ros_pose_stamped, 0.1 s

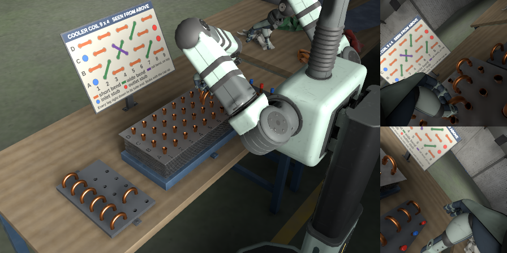R 466 -380 1116, 0 1 -100, 100 1 0, 81, tips 13 -10 103, 18 89 104, 3 90 105, -11 90 102. L 462 -42 1061, 1 -18 -98, -100 1 -1, 7, tips 11 -14 106, 17 -33 96, 4 -34 93, -8 -27 57. Base. Camera -271 883 1838, 51 -59 -63, -75 -66 0
right_pose: {position: {x: 0.4659, y: -0.3798, z: 1.1156}, orientation: {x: -0.704, y: -0.710, z: -0.003, w: 0.002}}
right_gripper: {position: 0.0806}
right_thumb: {thumb_x: 0.0125, thumb_y: -0.0104, thumb_z: 0.1033}
right_index: {index_x: 0.0178, index_y: 0.0890, index_z: 0.1043}
right_middle: {middle_x: 0.0033, middle_y: 0.0896, middle_z: 0.1053}
right_ring: {ring_x: -0.0105, ring_y: 0.0899, ring_z: 0.1022}
left_pose: {position: {x: 0.4617, y: -0.0419, z: 1.0611}, orientation: {x: 0.702, y: -0.707, z: 0.067, w: 0.059}}
left_gripper: {position: 0.0066}
left_thumb: {thumb_x: 0.0110, thumb_y: -0.0145, thumb_z: 0.1058}
left_index: {index_x: 0.0168, index_y: -0.0334, index_z: 0.0961}
left_middle: {middle_x: 0.0042, middle_y: -0.0340, middle_z: 0.0933}
left_ring: {ring_x: -0.0077, ring_y: -0.0273, ring_z: 0.0567}
base: {forward: 0.0000, left: 0.0000, turn_left: 0.000}

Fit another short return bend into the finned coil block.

right_pose: {position: {x: 0.4659, y: -0.3789, z: 1.1160}, orientation: {x: -0.704, y: -0.710, z: -0.003, w: 0.001}}
left_pose: {position: {x: 0.4617, y: -0.0416, z: 1.0583}, orientation: {x: 0.701, y: -0.707, z: 0.068, w: 0.060}}
left_gripper: {position: 0.0000}
left_thumb: {thumb_x: 0.0111, thumb_y: -0.0218, thumb_z: 0.1050}
left_index: {index_x: 0.0166, index_y: -0.0312, index_z: 0.0947}
left_middle: {middle_x: 0.0042, middle_y: -0.0314, middle_z: 0.0913}
left_ring: {ring_x: -0.0077, ring_y: -0.0274, ring_z: 0.0567}
base: {forward: 0.0001, left: -0.0001, turn_left: 0.000}
